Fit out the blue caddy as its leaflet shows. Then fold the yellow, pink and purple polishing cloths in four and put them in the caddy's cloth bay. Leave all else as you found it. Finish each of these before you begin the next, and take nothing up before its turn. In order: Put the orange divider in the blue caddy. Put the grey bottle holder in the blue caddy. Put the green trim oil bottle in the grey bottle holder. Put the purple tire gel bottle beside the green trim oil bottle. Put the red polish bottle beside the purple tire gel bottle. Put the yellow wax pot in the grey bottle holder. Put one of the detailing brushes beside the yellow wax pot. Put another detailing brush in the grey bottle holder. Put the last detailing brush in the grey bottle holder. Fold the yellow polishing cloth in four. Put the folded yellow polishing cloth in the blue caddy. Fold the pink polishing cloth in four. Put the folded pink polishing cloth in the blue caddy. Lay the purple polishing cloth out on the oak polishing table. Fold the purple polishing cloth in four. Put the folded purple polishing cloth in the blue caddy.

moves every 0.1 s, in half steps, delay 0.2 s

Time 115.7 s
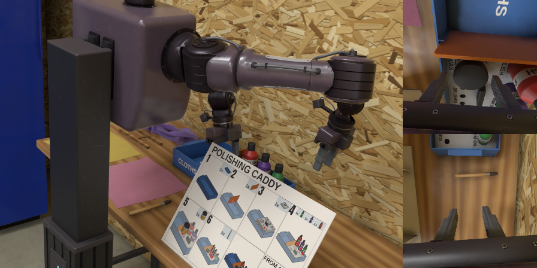C523 R594658585486598515573500568040e576572508 L533688640516596477581500558070e459590684

L473482489496518501500
L471488486493524500492
L466494482494528502500
L464496479494530502496
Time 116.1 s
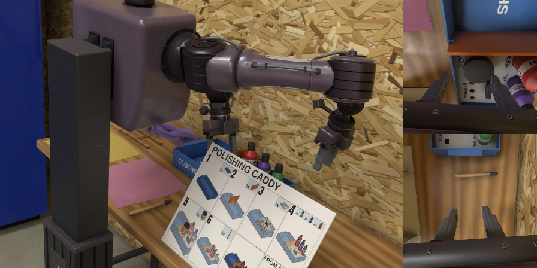C523 R594658585486598515573500568040e576572508 L528684638513595473588502547059e457587685

L464496479493530500500e503490501
L464496479493530500495
L464498479494530502500
L464498479494530502496
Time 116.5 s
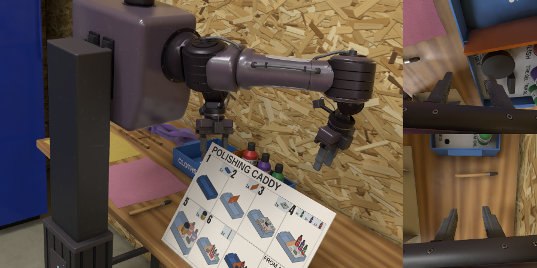C523 R594658585486598515574500568040e576571508 L520683634505594466597504525050e456585686

L464496479493532500500
L464498479493532500496
L464498479494530502500
L464500479494530502497
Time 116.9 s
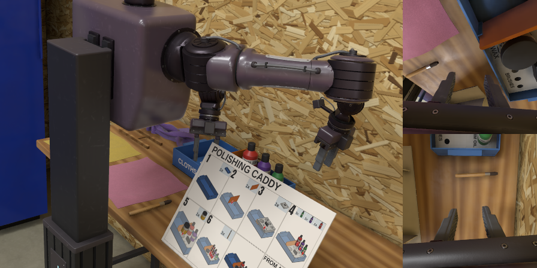C523 R594658585486598515574500568040e576571508 L513683629495592461600506501042e457585686

L464504476493532500500
L464506476493532500500
L464510476494530502500
L466514475494530502496e525500488
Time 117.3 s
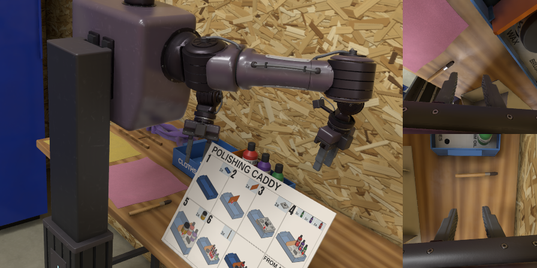C523 R594658585486598515574500568040e576571508 L505684624485590459597506476039e459585685

L468516474493530500500
L470518474493530500500
L468520474494530502500
L468518474494532502497
